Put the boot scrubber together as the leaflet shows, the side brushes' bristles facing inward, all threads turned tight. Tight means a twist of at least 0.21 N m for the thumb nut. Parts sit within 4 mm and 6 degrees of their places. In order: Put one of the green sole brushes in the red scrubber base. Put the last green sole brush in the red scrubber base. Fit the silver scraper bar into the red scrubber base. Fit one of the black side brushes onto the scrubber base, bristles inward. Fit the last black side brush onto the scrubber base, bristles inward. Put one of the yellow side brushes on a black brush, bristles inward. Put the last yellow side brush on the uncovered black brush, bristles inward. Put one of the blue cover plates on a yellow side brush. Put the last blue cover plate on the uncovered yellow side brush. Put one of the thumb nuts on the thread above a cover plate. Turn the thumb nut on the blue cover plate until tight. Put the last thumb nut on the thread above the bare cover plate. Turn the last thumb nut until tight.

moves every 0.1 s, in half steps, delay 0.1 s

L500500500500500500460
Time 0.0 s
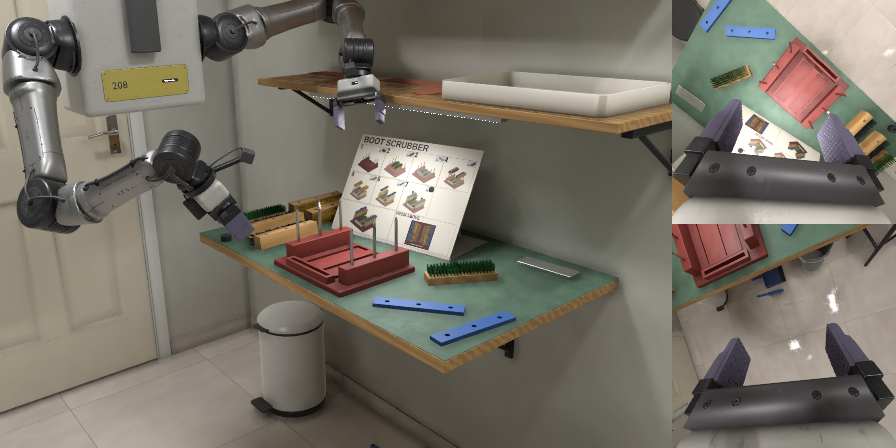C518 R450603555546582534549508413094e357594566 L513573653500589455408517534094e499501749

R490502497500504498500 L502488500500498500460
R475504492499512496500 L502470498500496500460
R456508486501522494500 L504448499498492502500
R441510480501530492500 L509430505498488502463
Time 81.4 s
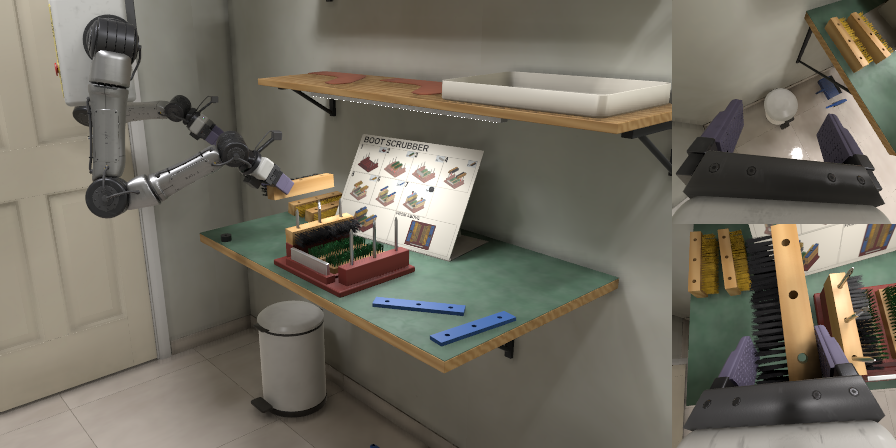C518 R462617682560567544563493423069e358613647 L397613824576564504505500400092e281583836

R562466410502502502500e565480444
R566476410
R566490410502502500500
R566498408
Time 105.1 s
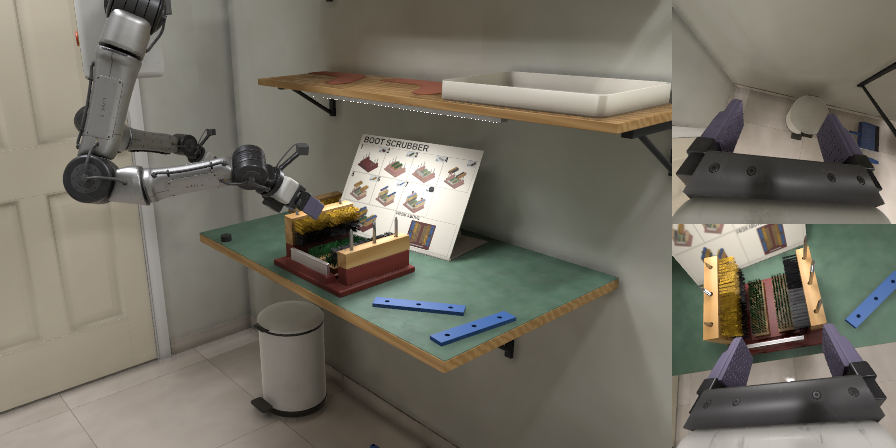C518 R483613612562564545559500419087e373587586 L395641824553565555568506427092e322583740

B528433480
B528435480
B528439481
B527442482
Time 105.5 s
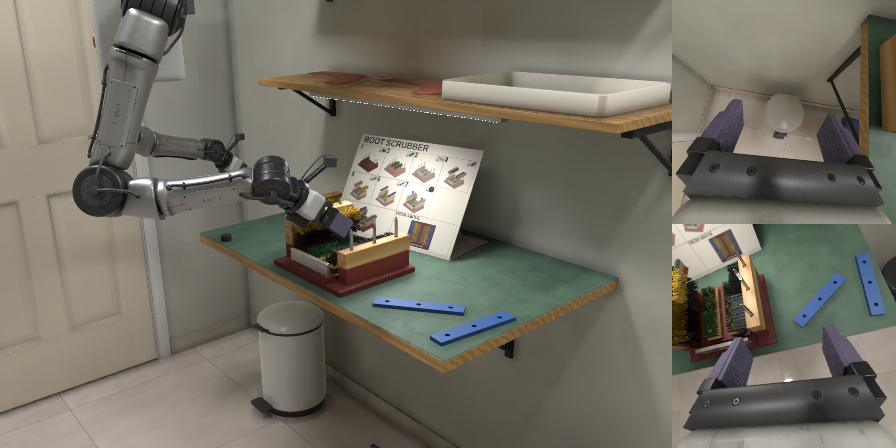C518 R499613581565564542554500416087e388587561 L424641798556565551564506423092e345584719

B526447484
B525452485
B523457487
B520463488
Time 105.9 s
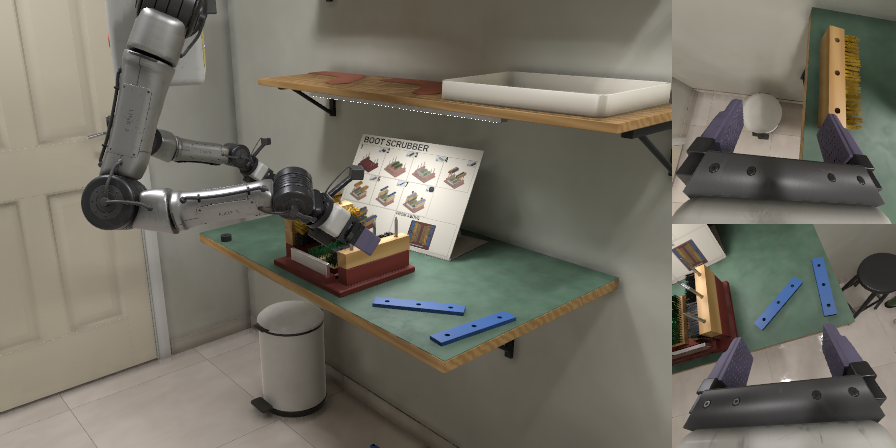C518 R512613555566564538550500413087e399587542 L448641776558565549560506420092e365584701

B517469490
B513475492
B510482495
B506490497
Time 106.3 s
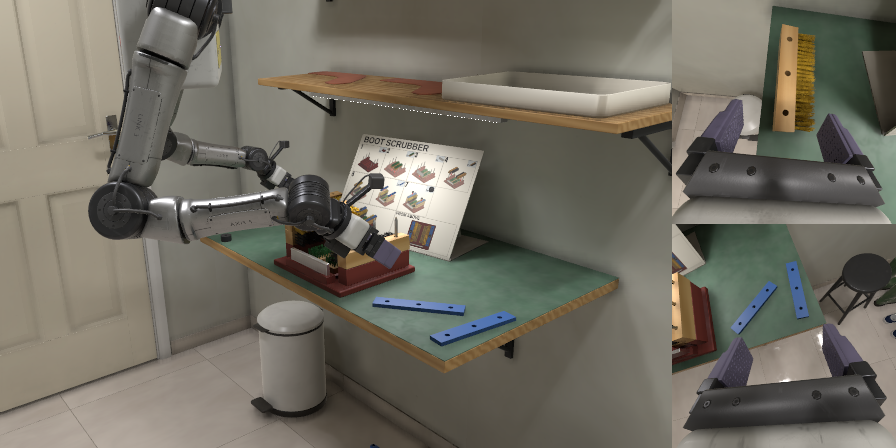C518 R520613540568564536547500412087e407587529 L462641763560565547558506418092e377584690

hold
hold
hold
hold
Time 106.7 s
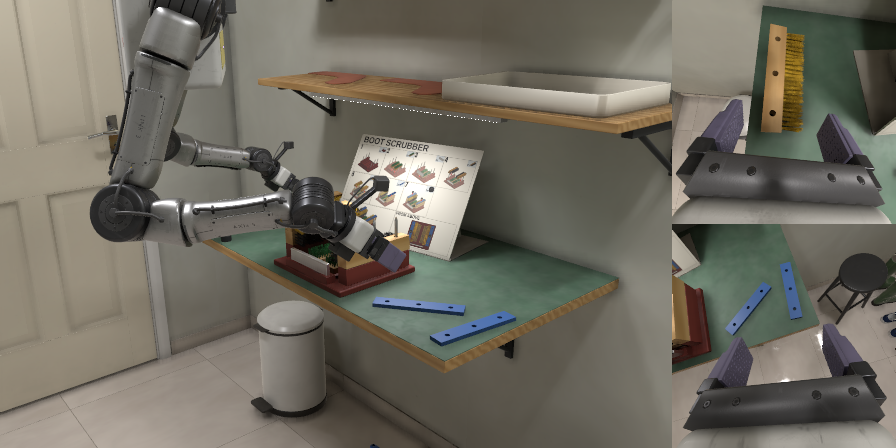C518 R521613537568564536547500412087e408587527 L465641760560565547557506418092e379584688

hold
hold
hold
L507514505502498500500
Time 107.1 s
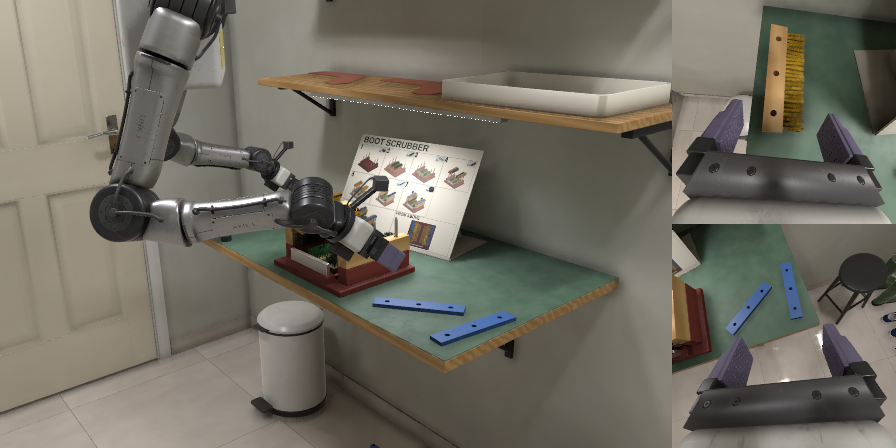C518 R521613537568564536547500412087e408587527 L464641760560565547557506418092e379584688

L514530510502496502500e537518491
L522542513503496504500e554526484
L524546515505494503500e564528483
L520546515504494501500e561524485
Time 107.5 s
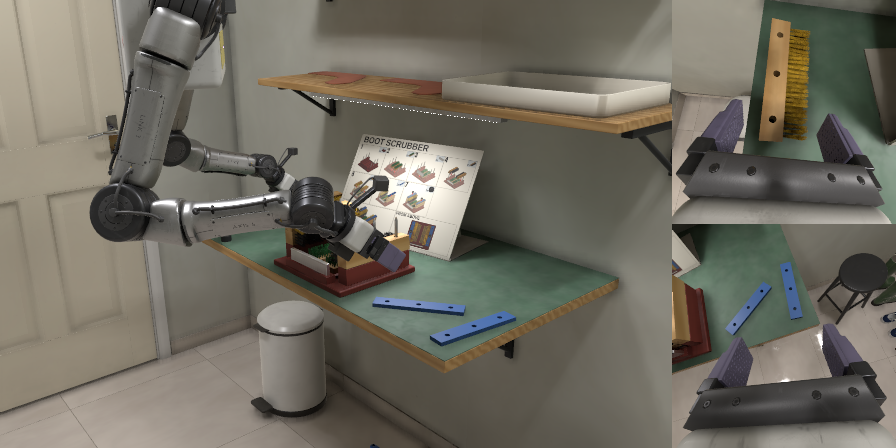C518 R521613537568564536547500412087e408587527 L468648763558565549559508420092e386587686

L516538512504496501500e551518491
L514530510502496502500
L511522506
L507512503500498502500
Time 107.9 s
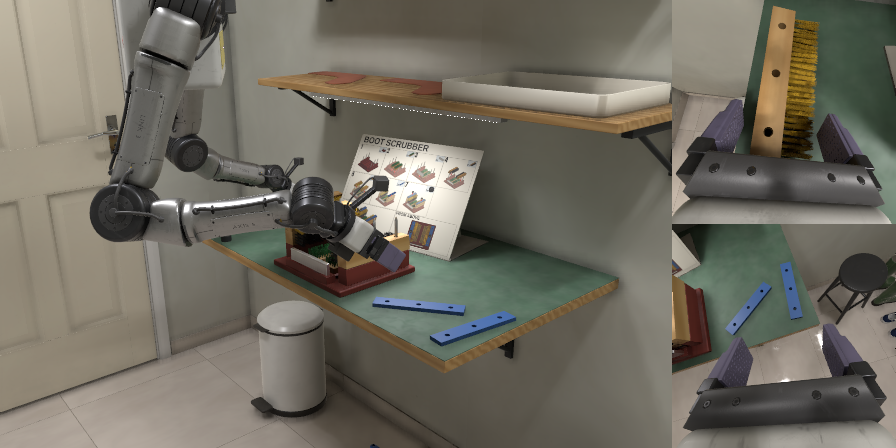C518 R521613537568564536547500412087e408587527 L471656765556564553562511422092e397591684

hold
hold
L500500500500500500465
hold
hold
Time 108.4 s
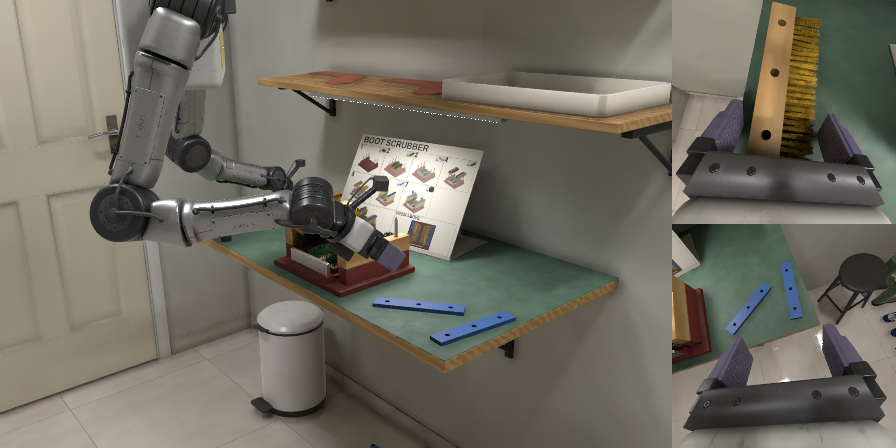C518 R521613537568564536547500412087e408587527 L472657765555565553562511422092e399591684

hold
hold
hold
hold
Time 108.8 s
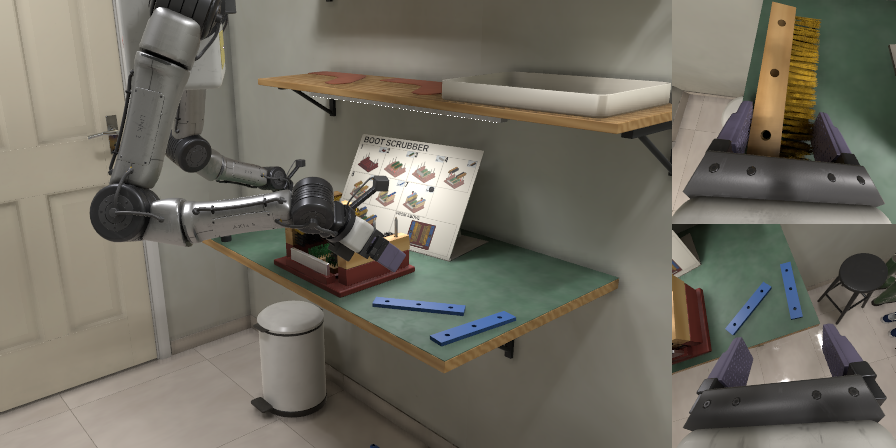C518 R521613537568564536547500412087e408587527 L472656765555565553562511422069e399591685

hold
L498496500
L498476500
L498450498
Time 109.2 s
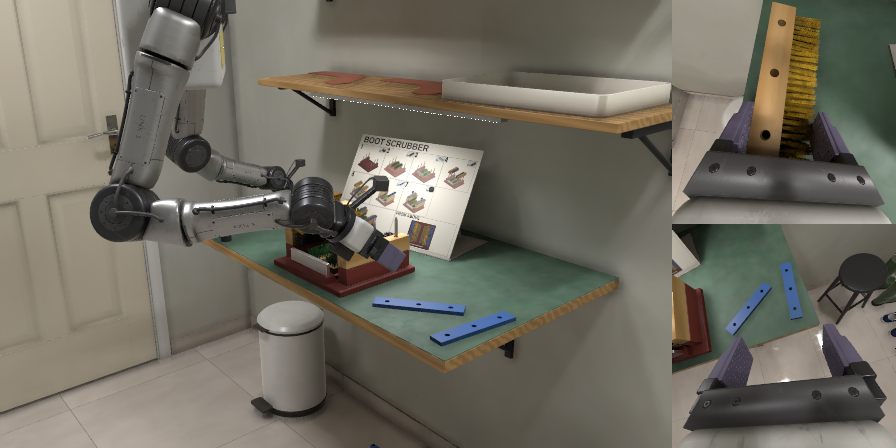C518 R521613537568564536547500412087e408587527 L472656765555565553562511422069e399591684

L494424487502504498500
L488408471502510498500
L474410449500518498500
L468416432500524498500
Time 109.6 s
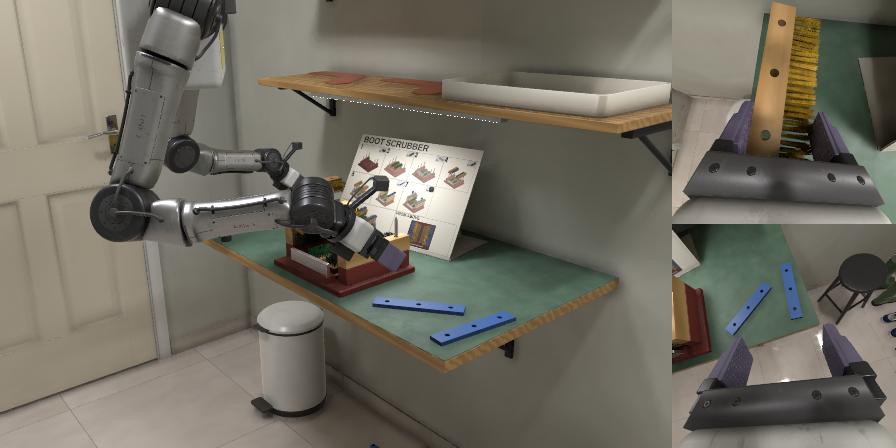C518 R521613537568564536547500412087e408587527 L470639761557565550558511419069e392590679

L462424421498528498500
R500500502500498500505 L464426416498530498500
R502496512500492500500 L466426416500530498500
R501492524500484500500 L471428413498532498500
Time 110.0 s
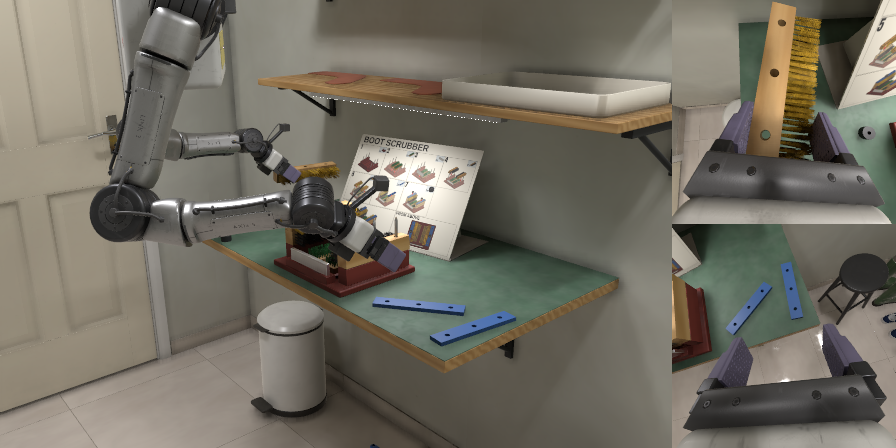C518 R521613538567564537548500412087e408587527 L462623744566565537541510409069e371581676

R503488538500476500500 L483434408498534498500
R503486550500468500500 L496442402498538498500
R506484556500464500500 L512456399498538498500
R504482556500464500500 L524468400498540498500
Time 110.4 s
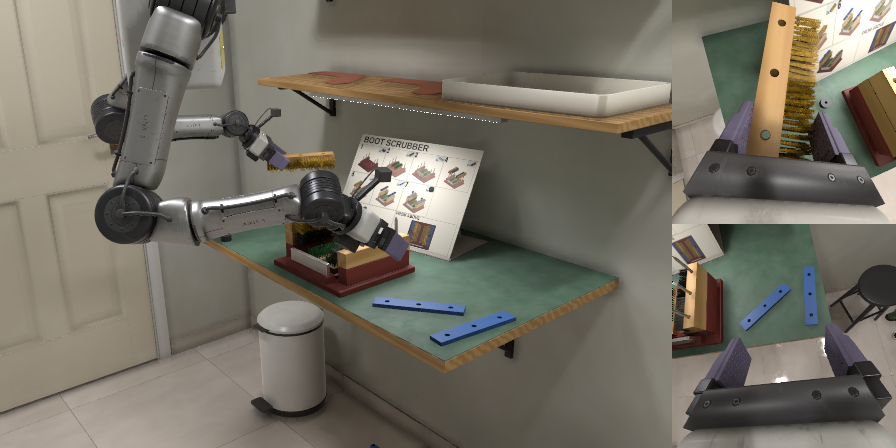C518 R521610546559564549564500423092e412586522 L459610724574565518516509402069e355569677

R504482556500462500500 L539480404496540499500e496486543
R502482556500462500500 L547490404496540499500e513502549
R504484556500462500500 L553496405498540498500
R502484556502462500500 L555496405498540498500
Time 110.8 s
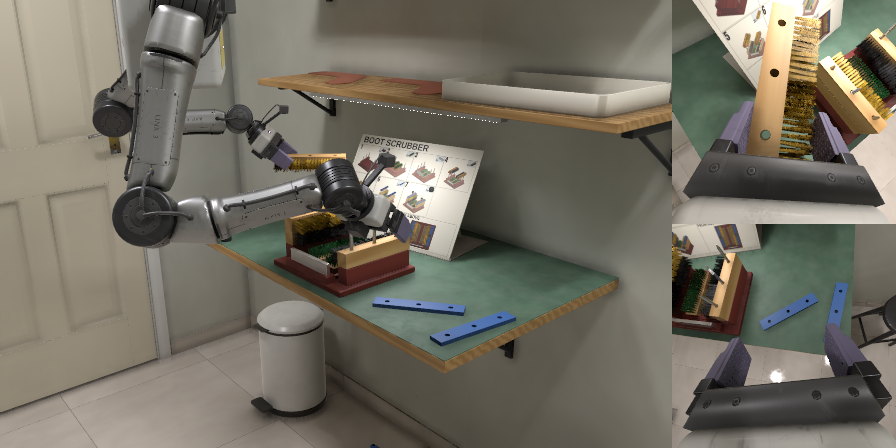C518 R522607557546564561580500441092e420586516 L466606706576565498492507401069e353566684

R502482554502462500500 L555496407496540501500
R502484554500464500500 L555498407496540501500
R502484554500464500500 L553498407498540498500
R502482554500462500500 L553498407498540498500
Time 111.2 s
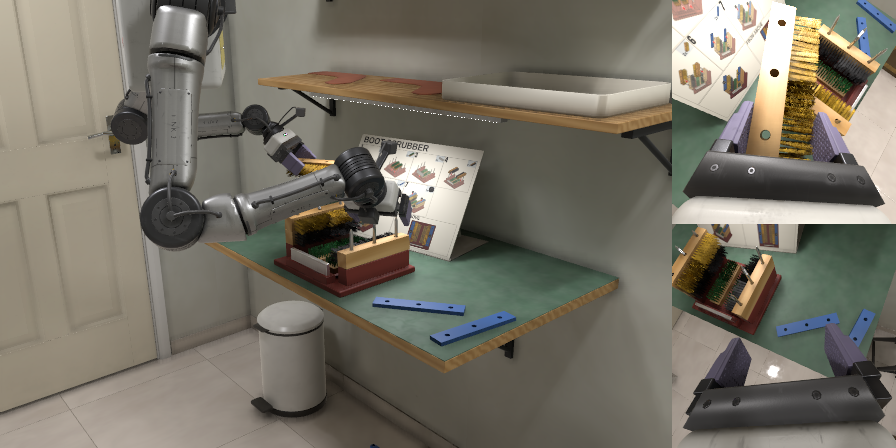C518 R522603570525564573595500468092e431586513 L479605684571565473460505408069e363572692

R501482552500462500500 L553496407498540500500
R501482552500462500500 L553496407496540501500
R501482552500462500500 L551498408496540501500
R501484550500462502500 L551498408498540502500
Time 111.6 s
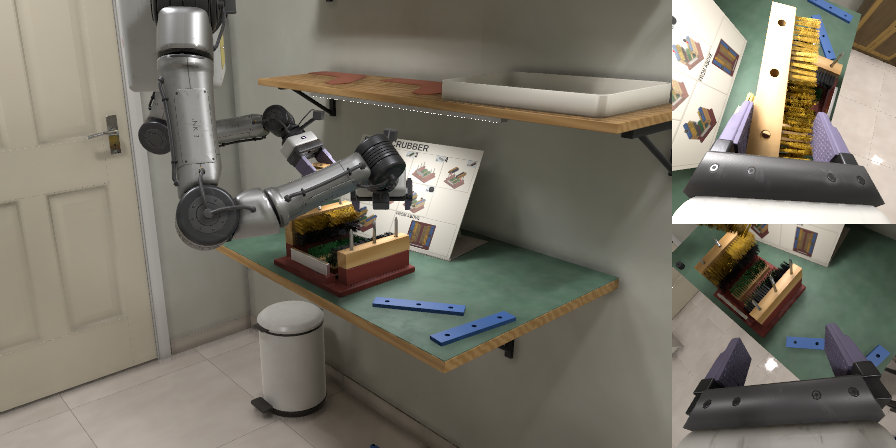C518 R522600581504564577600500496092e445586514 L490605665560565453436504424069e379581697

R501484550500462500500 L553498407498540502500
R503482550500464500500 L552496410496540501500
R501482550500466500500 L548496412496538501500
R501484546500468500500 L545496419498534500500e600520478
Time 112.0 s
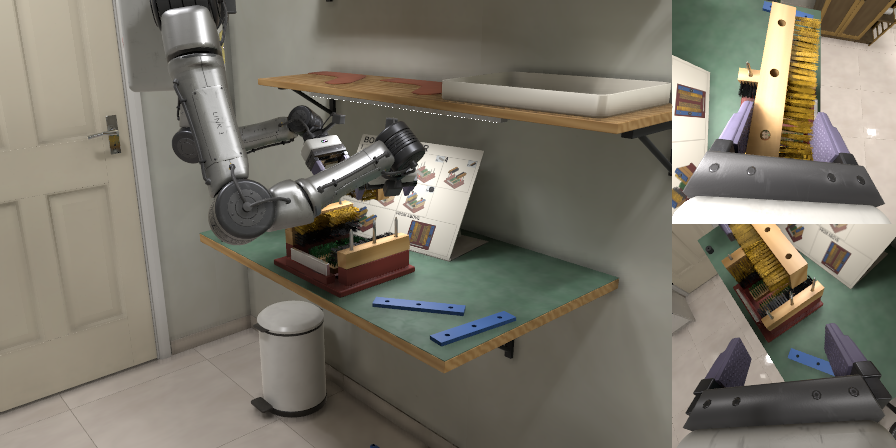C518 R522596592483564575597500523092e459585518 L501604646543565437416502445069e401588699

R501488534500474500500 L537498436498528500500e579514476
R501492522500482500500 L524498456498520500500
L511500478
R499500504
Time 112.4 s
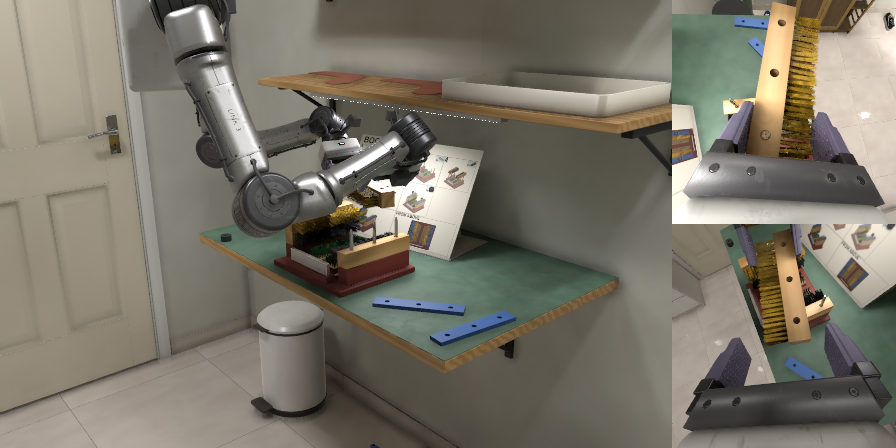C518 R522594599470564570592500539092e469584524 L507604634530565430408501461069e418591695

hold
R500500500
hold
hold
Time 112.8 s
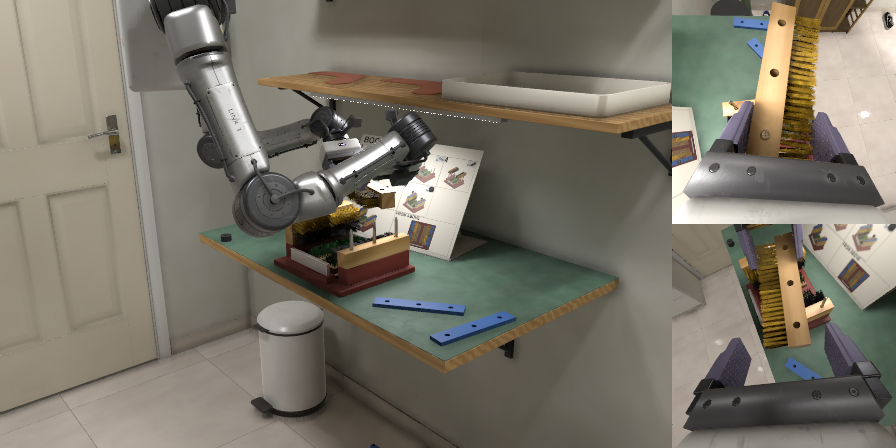C518 R522594599470564571592500539092e469584524 L508604633530565430408501461069e419591695

R496512513
R490524526
R486528530502498500500
R488526528
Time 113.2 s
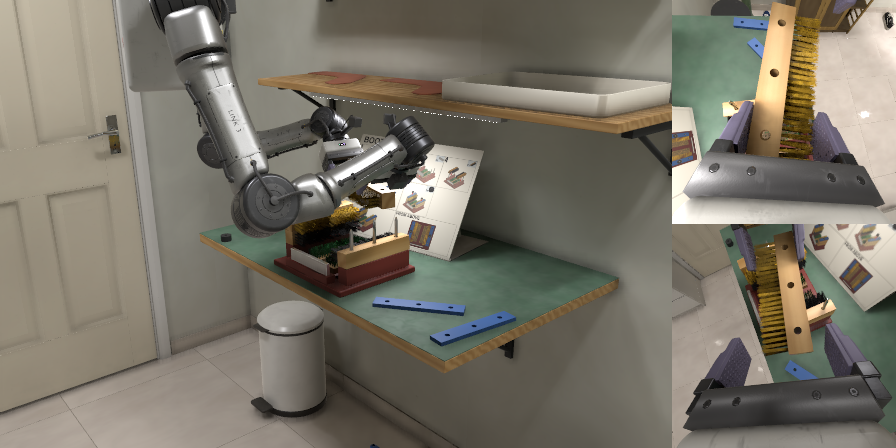C518 R521597602470564571592500539092e468585525 L508604633530565430408501461069e419591695

R490524526
R490524526
R491520523
R491518520
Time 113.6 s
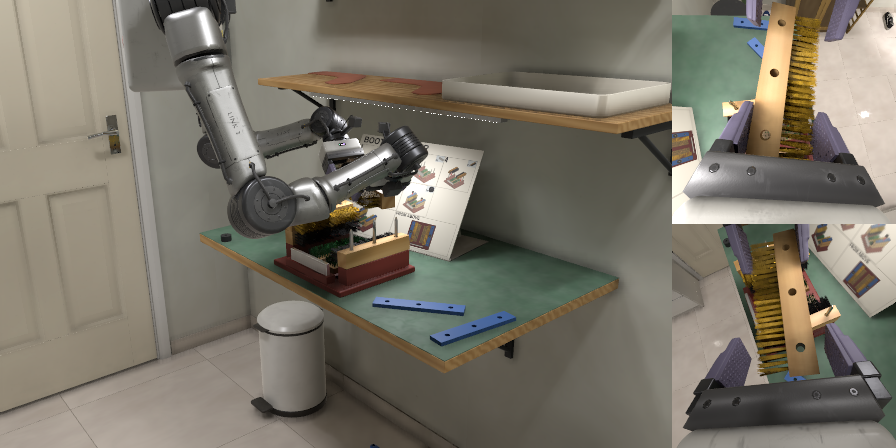C518 R518602608470564571592499540092e466587529 L508604633530565430408501461069e419591695

R495510511
R499504504
hold
R500500500500500500465
hold
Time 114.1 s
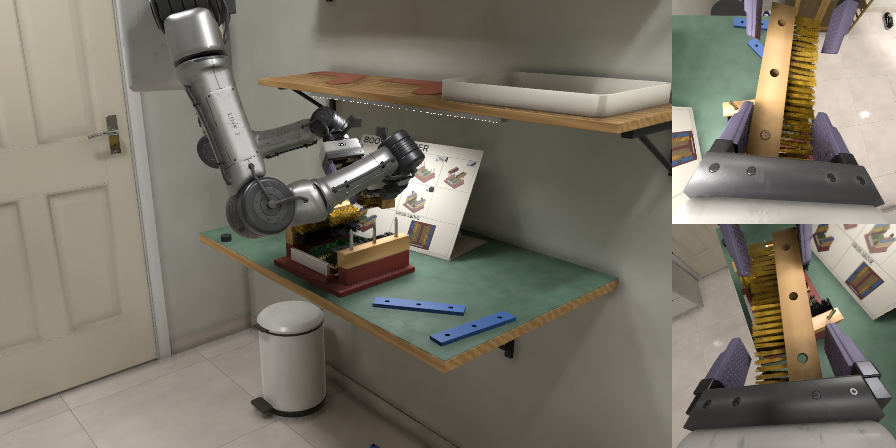C518 R517604610470564571592499540092e465587531 L508604633530565430408501461069e419591695

hold
hold
hold
hold
hold
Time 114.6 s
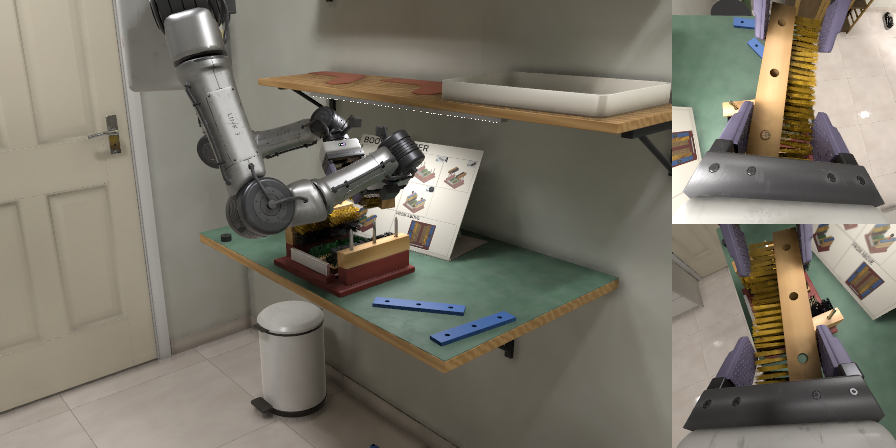C518 R517604610470564571592499540069e465587531 L508604633530565430408501461069e419591695

hold
L500500500500500500523
hold
hold
hold
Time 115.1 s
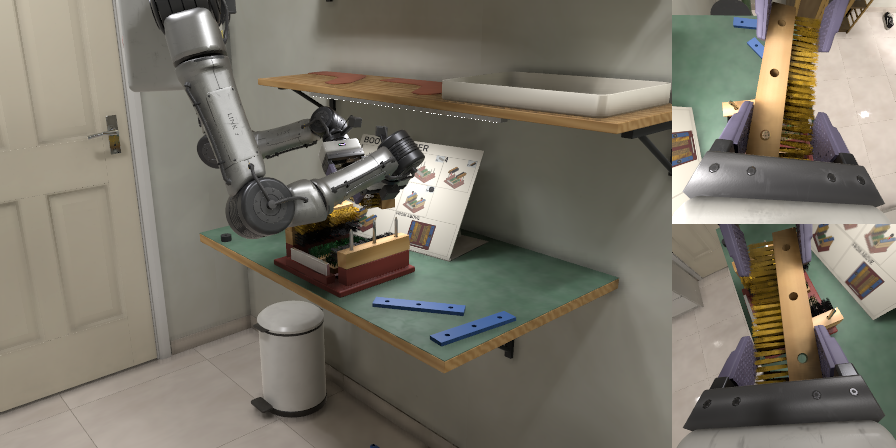C518 R517604610470564571592499540069e465587531 L508604633530565430408501461069e419591695

hold
hold
hold
hold
L500496502
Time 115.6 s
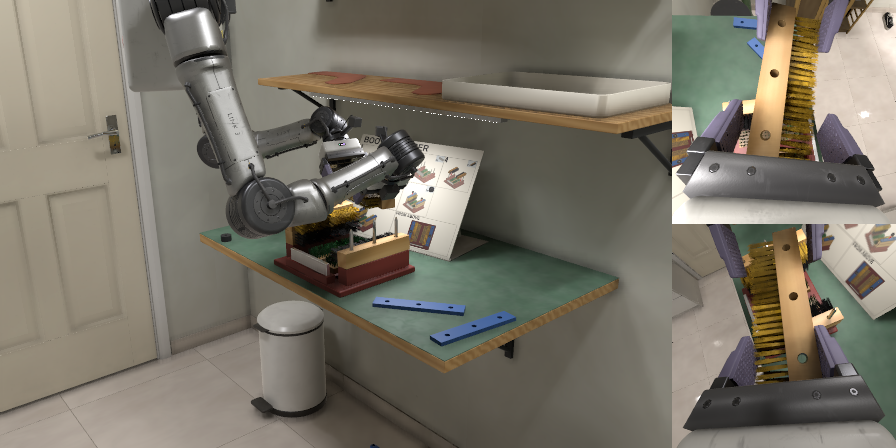C518 R517604610470564571592499540069e465587531 L508604633530565430408501461092e419591695

L494484517
L487470536
L476464560500494500500
L472464571500488500500
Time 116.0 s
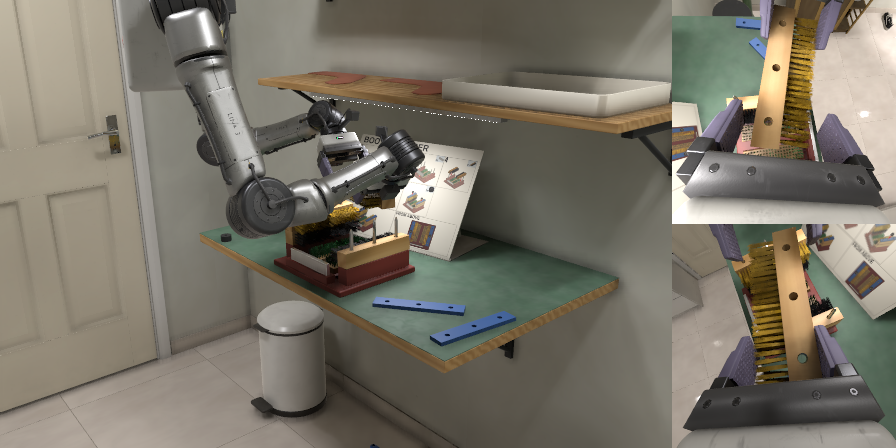C518 R517604610470564571592499540069e465587531 L506600638531565430408501461092e418590698

Re508494487 L479476550500490500500
Re516486473
Re521482467 L502500500
R500500500500506500500 L497510521500488500500
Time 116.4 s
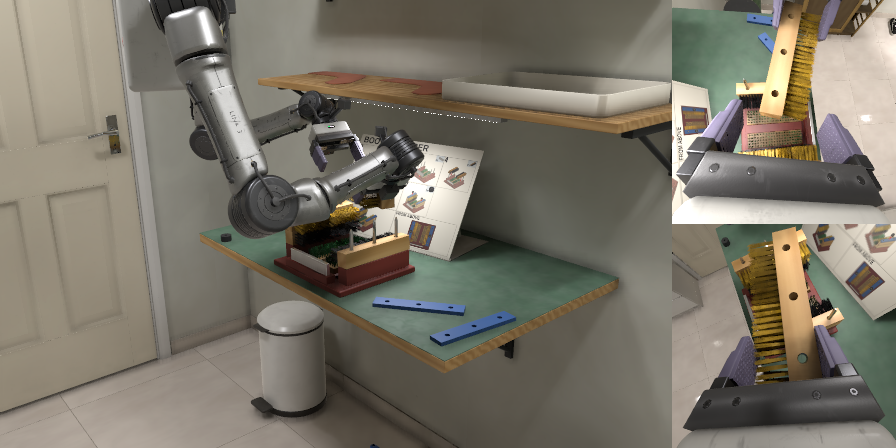C518 R517604610470564571592499540069e467586528 L502596647535565432410501455092e412587705

R497502505500514500500 L487520550500472502500e438494493
R490506512502524500500 L479524566500462500500e421492487
R490508512502530500500 L479526566500460500500e419490485
R492510511500534502500 L481526565500462500500e427488482
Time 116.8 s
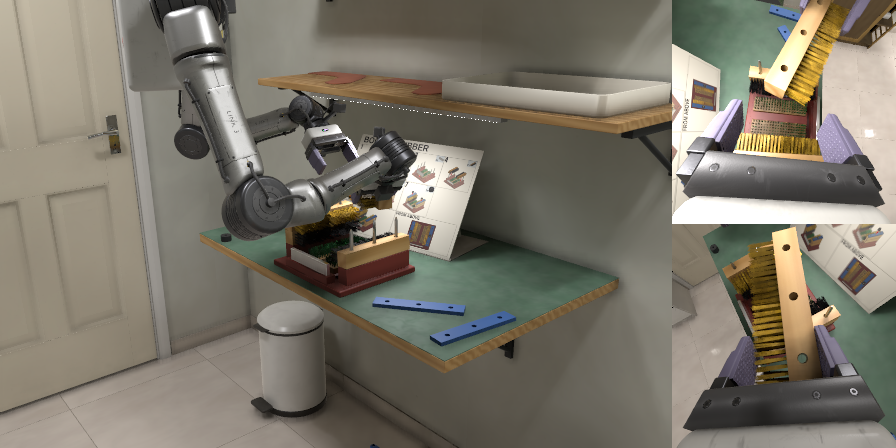C518 R516605611480564574596499527069e465586525 L499600657548565441421501438092e402586704

R492508511500536502500 L483526565500462500500
R490508512500536500500 L481528565500462500500
R490508512500536500500 L479528566500460500500
R492508511502536500500 L481526567500460500500
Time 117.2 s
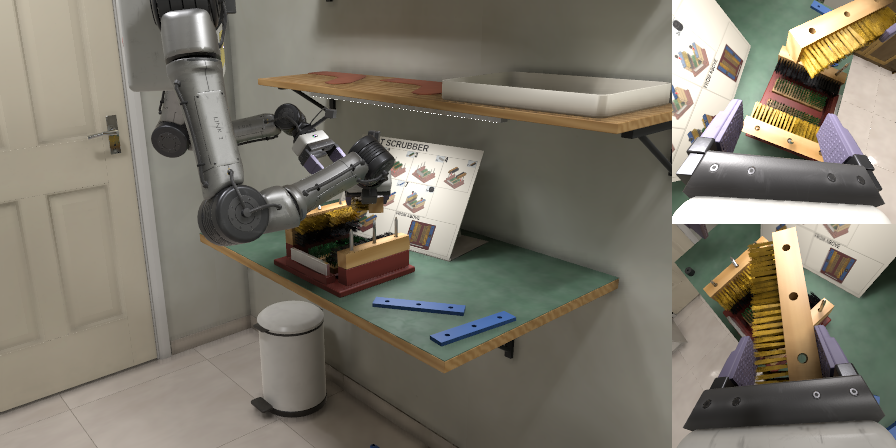C518 R514607614499565576600500501069e454589527 L495605671562565456442500419092e387583699

R490510512502536500500e434516532 L481526565500462500500
R490510512502536500500e431516538 L481524563502464500500
R490508512500536500500 L481524561502464500500
R491508509500536500500 L485520549500470500500
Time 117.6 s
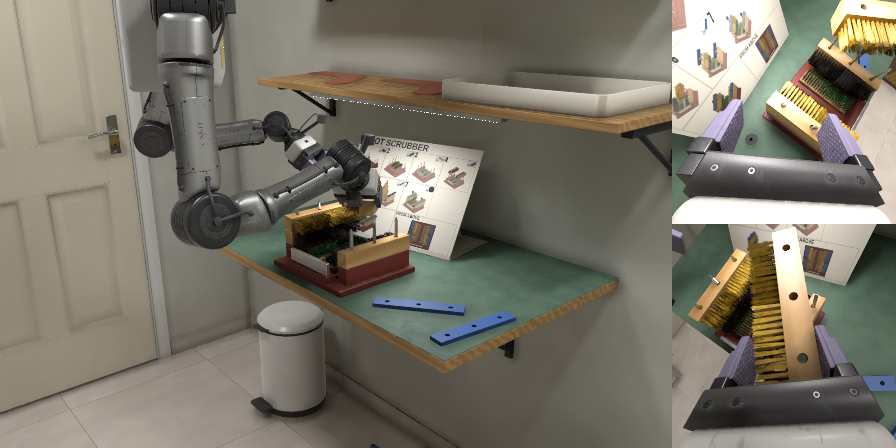C518 R512609616520564574597500475069e440593533 L491610685572565475466501406092e377582691

R491508509500536500500 L491514534500480500500
R489510510502536500500 L497506519500490500500
R489508510502536500500 L499502508
R489508508500536498500e424492574
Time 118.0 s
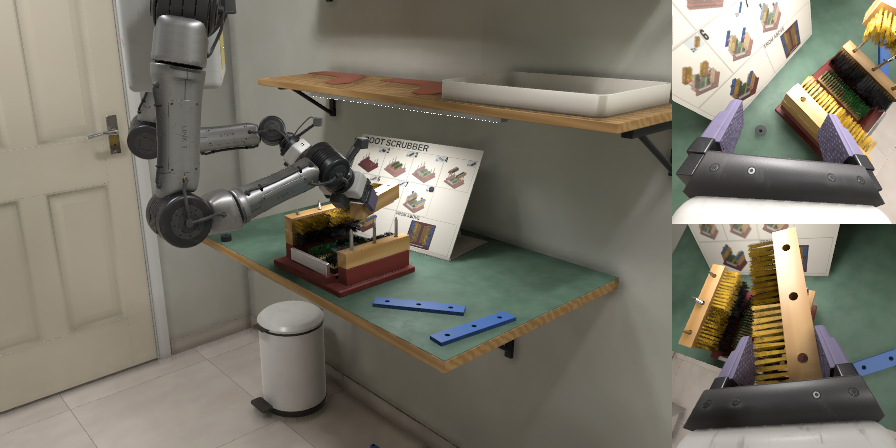C518 R510611618538564566586500450069e426594543 L489613691575565484478500402092e374581685

R489508508500536498500e418484593
R489510508500534500500e424476592
R489508508500532500500e443478567 L500500500
R491506505500526500500e463484538
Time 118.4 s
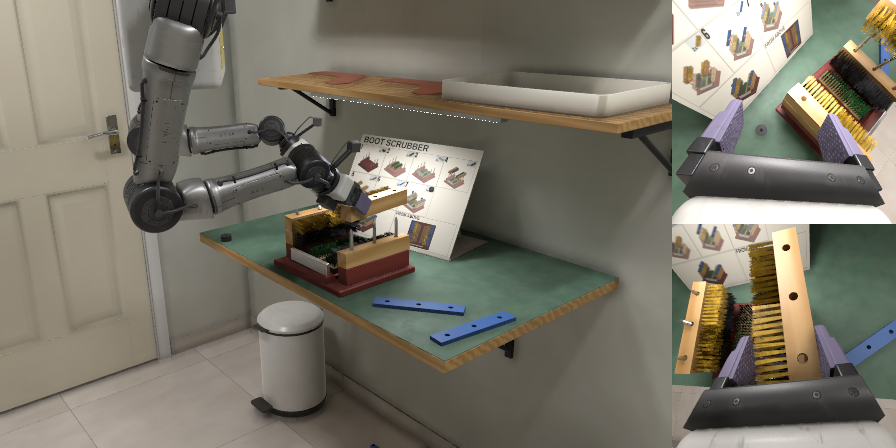C518 R508613620554564554571500429069e410591560 L489613691574565484478500402092e374581685

R494504503500518500500e479490519
R496502503
R498500502502502500500
hold
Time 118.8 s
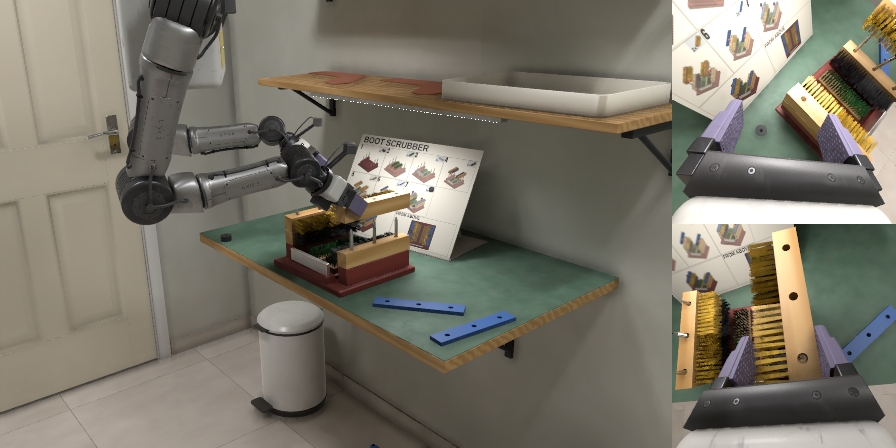C518 R507614620560565547562500422069e404588566 L489613691574565484478500402092e374581685

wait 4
R500498502
hold
hold
hold
R502510498500502498500
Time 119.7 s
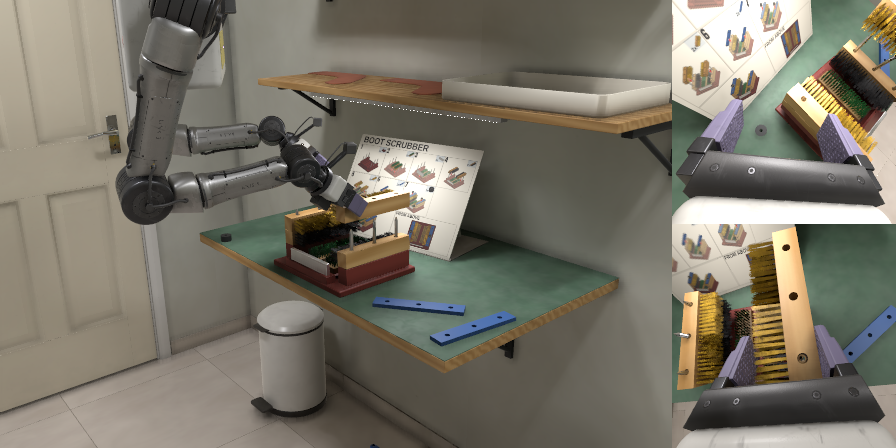C518 R507614621560564548562500422069e404588566 L489613691574565484478500402092e374581685

R502520498
R500524498502500498500
R498522500e496500501
R500522500
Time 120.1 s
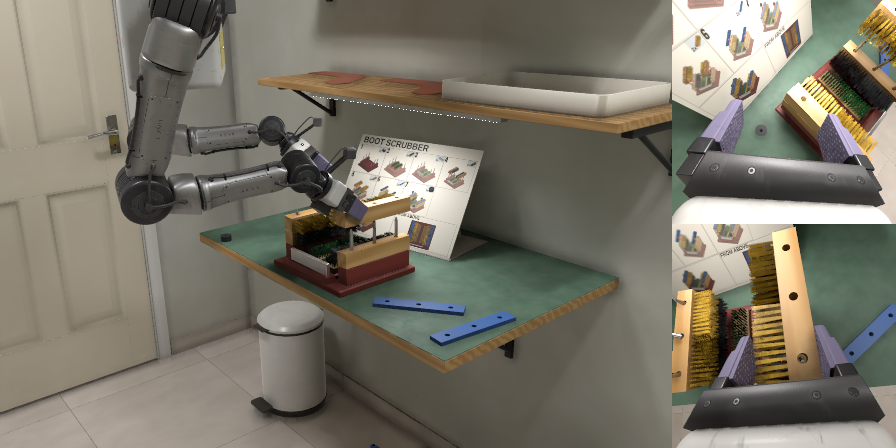C518 R507618620561564547562500421069e404588566 L489613691574565484478500402092e374581685

R500524502
R502528498
R500534498
R500540500
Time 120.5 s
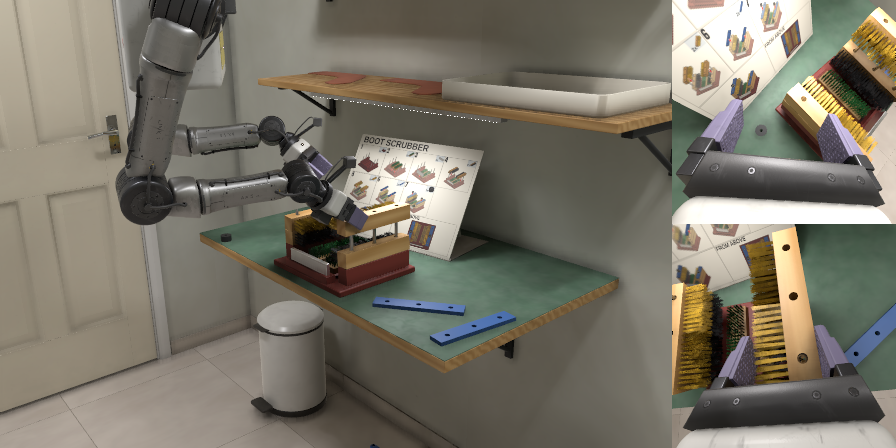C518 R507623620561563548562500421069e404588566 L489613691574565484478500402092e374581685

R498544500
R500536500
R500526498
R500514500
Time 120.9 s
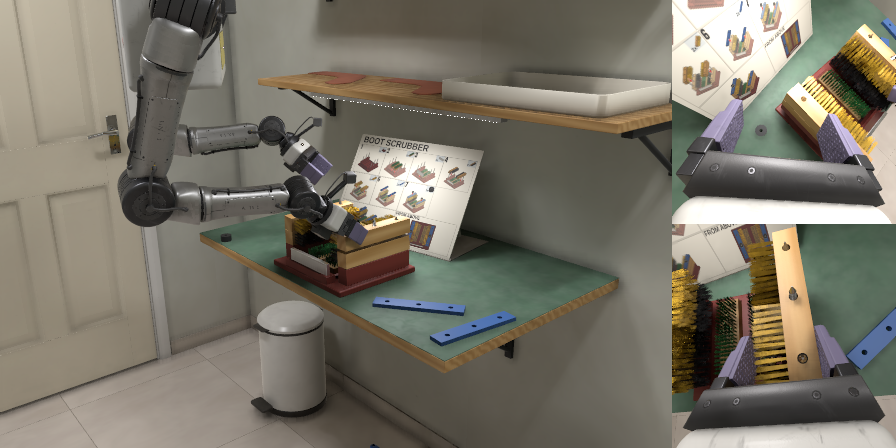C518 R507632620561563548562500421069e405589565 L489613691574565484478500402092e374581685

hold
hold
R500500500
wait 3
R500500500500500500518
hold
hold
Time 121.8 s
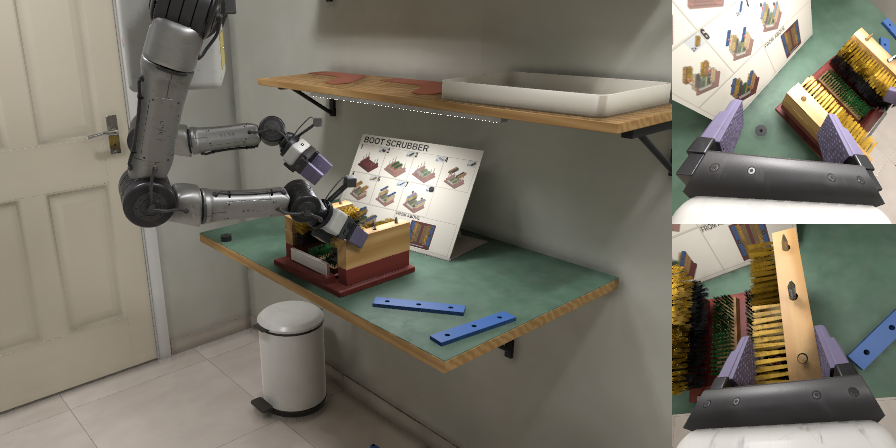C518 R507633620561563548562500421069e406589565 L489613691574565484478500402092e374581685

hold
hold
hold
hold
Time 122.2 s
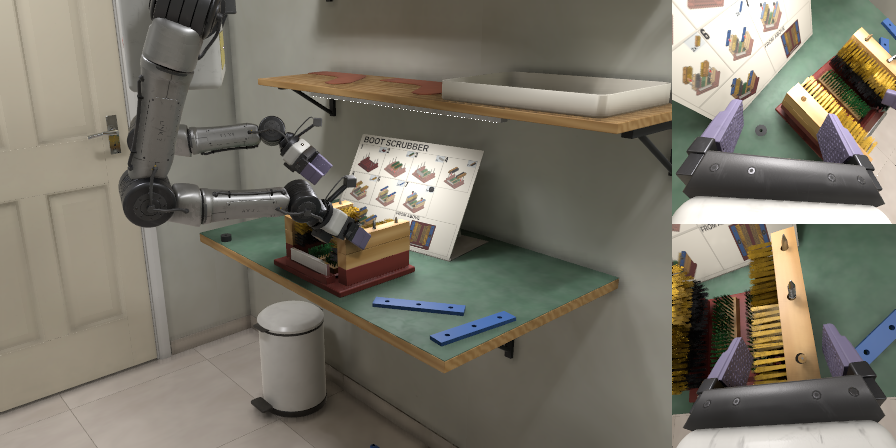C518 R507633620561563548562500421087e406589565 L489613691574565484478500402092e374581685

R491486495
R482466486500500500471
R479448469
R485436452500502500500e464486491
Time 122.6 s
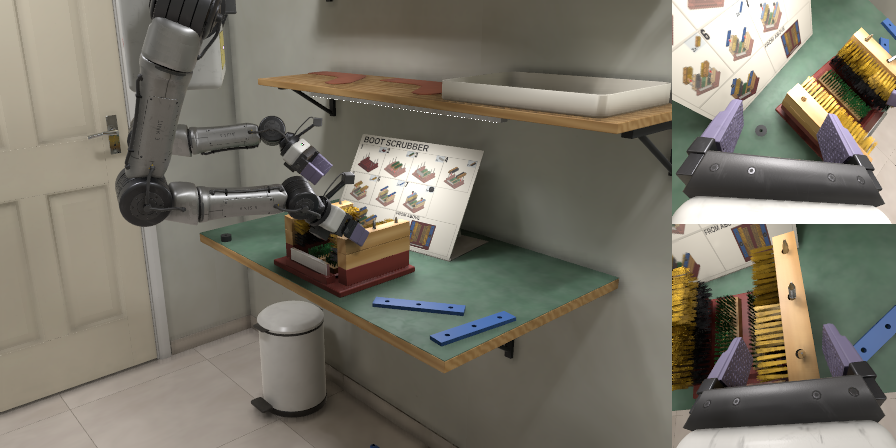C518 R505630619561563548562500421087e403588564 L489613691574565484478500402092e374581685

R515448433e490496485
R545474423500504500500e526514468
R569498415500504498500e546522469
R573512415500504498500e552520470
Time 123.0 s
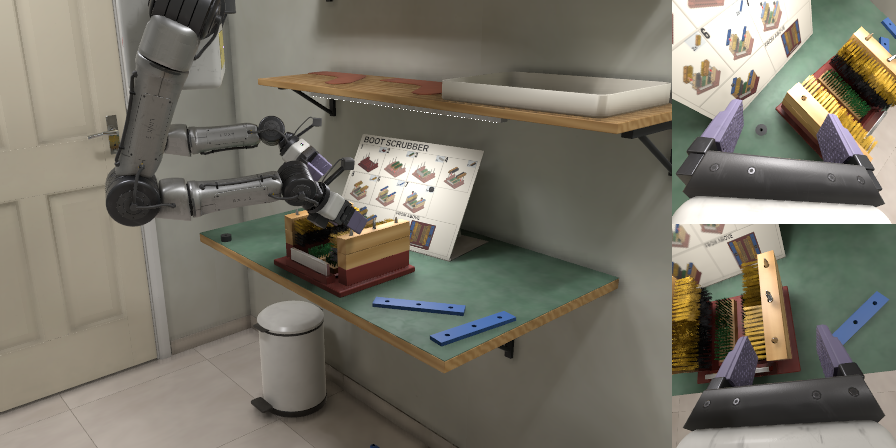C518 R508620606562563547560500420069e402588559 L489613691574565484478500402092e374581685

R569522417500504500500e557518458
R569530417500506500500e561518445
R569534417
R567538420500504500500
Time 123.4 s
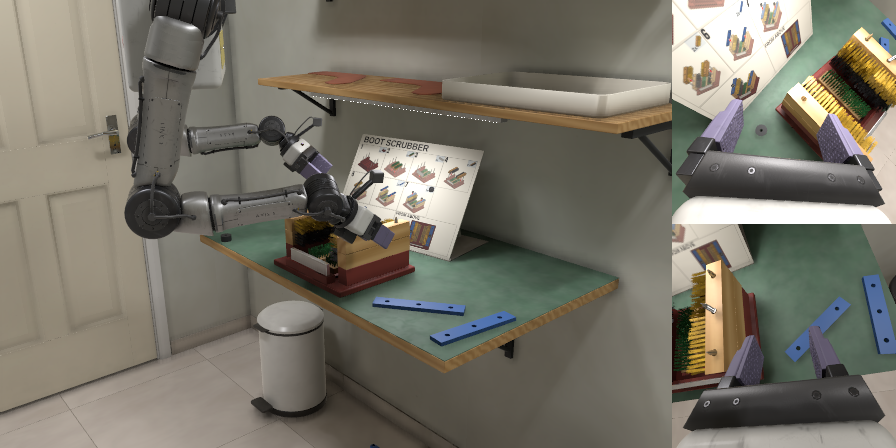C518 R523624588563563545558500418058e414592551 L489613691574565484478500402092e374581685

R565538420500506500500
R566538422
R566538422500504498500e565496444
R565538420500504498500e567492444
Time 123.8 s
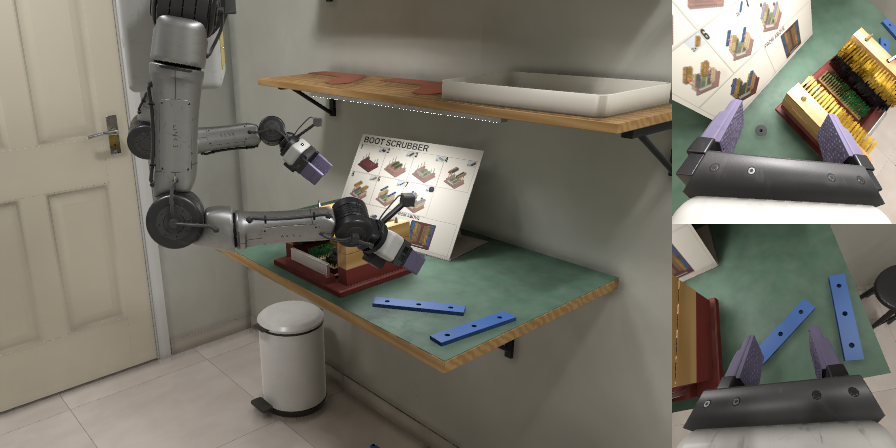C518 R537632572565563543555500417058e427594540 L489613691574565484478500402092e374581685

R562536422500504500500e564492452
R558534429500504500500e563490463
R549528445500504500500e553490472
R533520461
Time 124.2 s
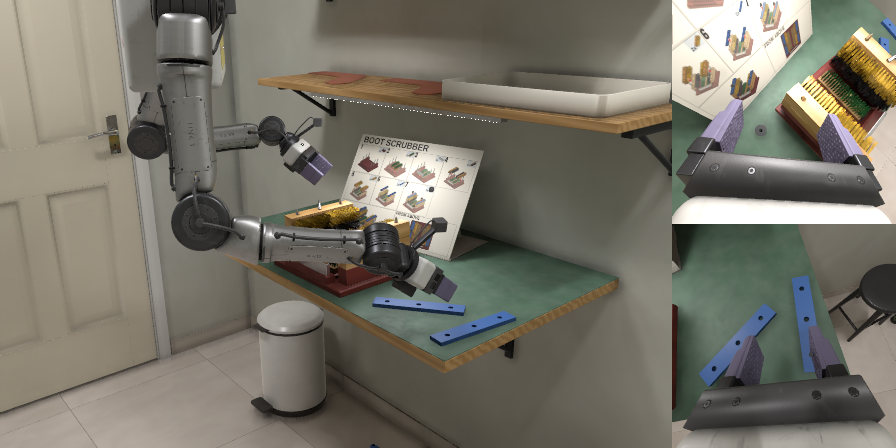C518 R550639557566562542553500415058e441592529 L489613691574565484478500402092e374581685

R515512480500502500500
R505504493
hold
hold
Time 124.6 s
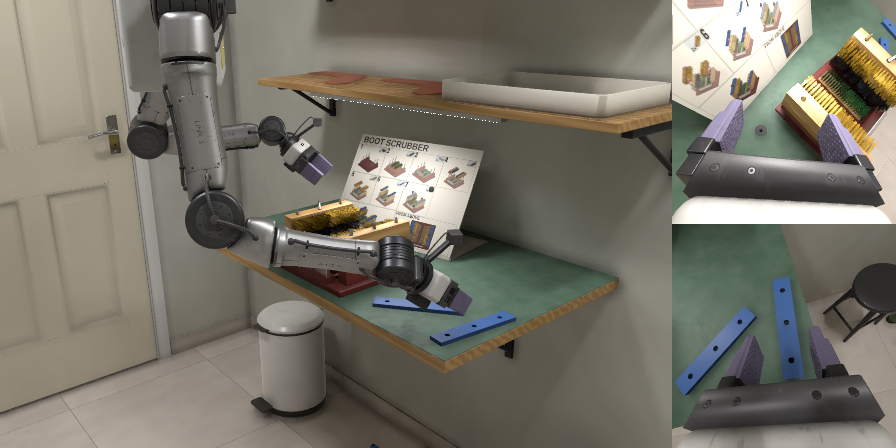C518 R556643550567562541552500414058e447591527 L489613691574565484478500402092e374581685

R507514503
R513530508
R520542513
R524548515
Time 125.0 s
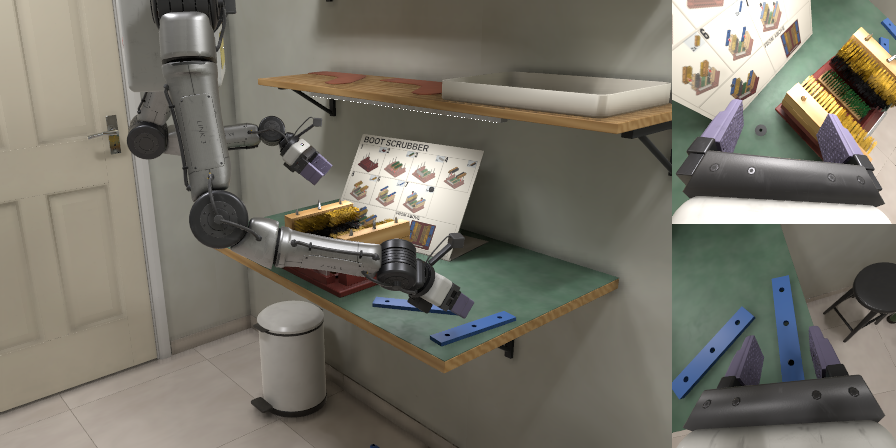C518 R557646551567562541552500414058e449591528 L489613691574565484478500402092e374581685

R522546513
R518538512
R513530508
R511524506
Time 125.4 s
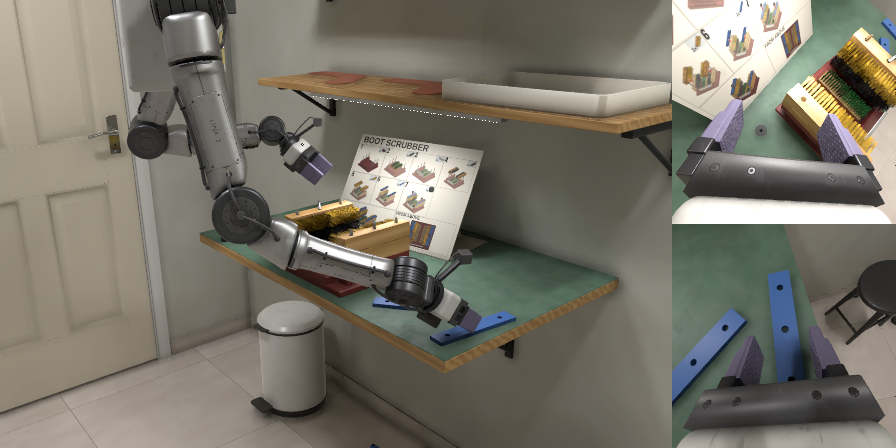C518 R562655554567562541552500414058e457590532 L489613691574565484478500402092e374581685

hold
R502504502
hold
R500500500500500500466
